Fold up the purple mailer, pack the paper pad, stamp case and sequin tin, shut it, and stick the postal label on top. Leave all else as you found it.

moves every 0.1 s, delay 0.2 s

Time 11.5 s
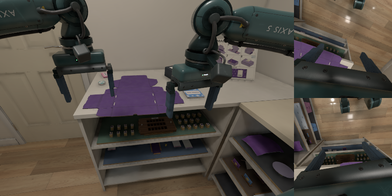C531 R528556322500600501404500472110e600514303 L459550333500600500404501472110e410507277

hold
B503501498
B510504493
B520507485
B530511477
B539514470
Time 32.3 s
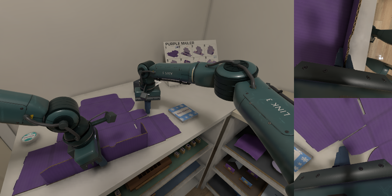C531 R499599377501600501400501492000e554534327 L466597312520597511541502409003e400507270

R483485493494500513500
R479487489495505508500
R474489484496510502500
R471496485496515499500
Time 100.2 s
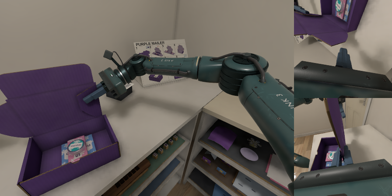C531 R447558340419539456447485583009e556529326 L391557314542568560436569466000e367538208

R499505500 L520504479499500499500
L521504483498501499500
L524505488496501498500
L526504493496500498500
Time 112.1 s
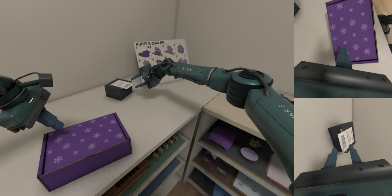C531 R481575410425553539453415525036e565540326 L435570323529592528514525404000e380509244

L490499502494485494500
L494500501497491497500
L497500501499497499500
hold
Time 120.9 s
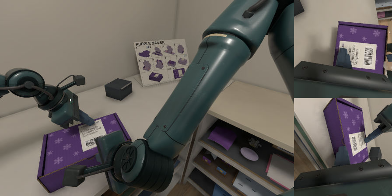C531 R467583305438563546467425557000e545494308 L452578336539586533542515411000e386512260

L515502473
L515501473
L514501475e504486493
L512500478
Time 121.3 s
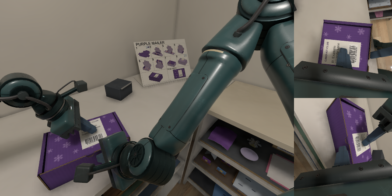C531 R466586306435563543466426557000e548499312 L456579328539586533542515411000e386508257

R500499501 L509500484
hold
hold
hold
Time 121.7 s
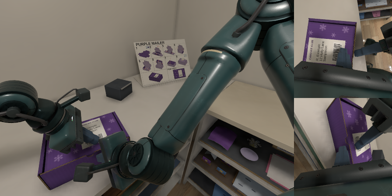C531 R466586306435563543466426558000e547499312 L462579317539586533542515411000e388504254

L500500500
L499497500500500500540
R504497498e506500500 L495481500499500501540
R509492497500500499540e516498499 L489466498499501502540
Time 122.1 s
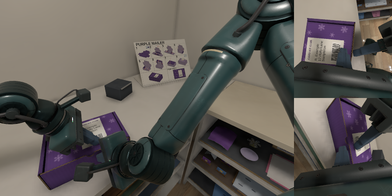C531 R466586306435563543466426558000e548499312 L462579317539586533542515410000e388504254

R521483504499497493540e538487489 L478468489498503504540
R531475512498494488540e552469471 L467479480496505506540
R532474513497493487540e548466461 L466488478495505507532
R529477512497493488540e533466454 L468491479496505506500
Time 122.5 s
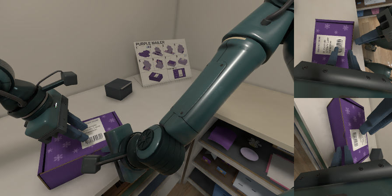C531 R472581308438567540459429557015e556496310 L455567314536589529539514409033e384503247

R526479511497494489532e519466449 L471493482496505506500
R522480511498495491500e516478461 L475494484497504505500
R519482510499495492500e525500485 L478494486497503505500
R520484509498495492500e535517505 L478494486497503505500
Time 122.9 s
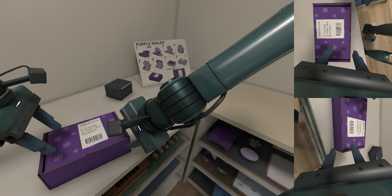C531 R485571313447578533443439555051e572482291 L442563305530593522531512406060e378506236

R516490505498496493500e528519510 L474493484496504506500
R507496501 L467491479495505507500e488516482
R501500500 L461489476495505507500e488519480
L459489475495505508500e491515478
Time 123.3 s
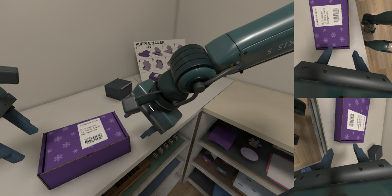C531 R491564317453583528435445552060e584485289 L431560298523596516525510404060e375508229

L471492481496504506500e495509484
L487497491498502503500
hold
hold
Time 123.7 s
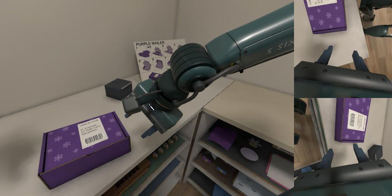C531 R492565317453584529434445552060e584486290 L417556289516598509518506402060e371515221

hold
hold
hold
hold
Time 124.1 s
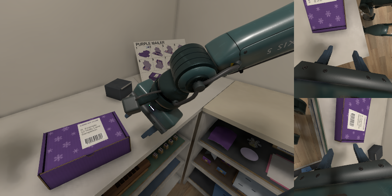C531 R492565317453584529434445552060e584486289 L417556289515598509517506402060e371515220

hold
hold
hold
hold
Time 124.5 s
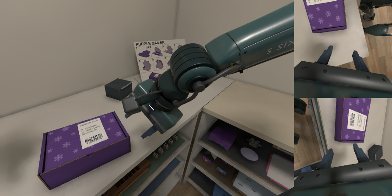C531 R492565317453584529434445552060e584486289 L417556289515598509517506402060e371515220

hold
hold
hold
hold
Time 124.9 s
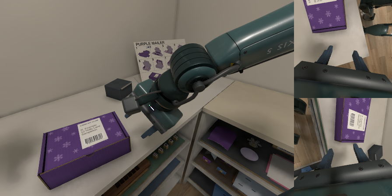C531 R492565317453584529434445552060e584486289 L417556289515598509517506402060e371515220

done
